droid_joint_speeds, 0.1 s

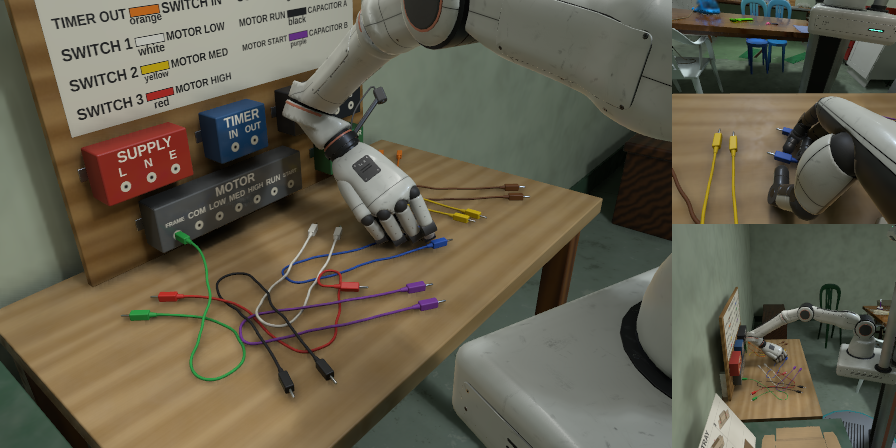R joints -4 74 51 -58 119 161, 625 -83 -2, -3 -47 -88, -100 6 0, 10, tips 24 44 154, 25 89 156, 9 62 105, -14 57 94, -30 55 85. Torso joints 576. Base. Camera -104 423 497, 79 -37 -48, -44 -90 -4

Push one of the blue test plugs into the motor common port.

[0.00, 0.00, 0.00, 0.00, 0.00, 0.00, 0.96, 0.007, 0.036, -0.009, 0.001, -0.048, 0.000, 0.000, 0.000, 0.000, 0.000, 0.000, 0.000, 0.000, 0.000, 0.000, 0.000, 0.000, 0.000, 0.00]
